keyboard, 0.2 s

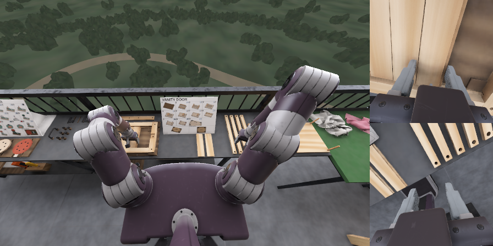R 349 713 301, 0 100 1, 95 0 -31, 53. L -391 871 379, -8 100 0, 100 8 1, 57. Base. Camera 908, 0 85 53, 100 0 0

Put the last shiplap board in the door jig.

L> w8
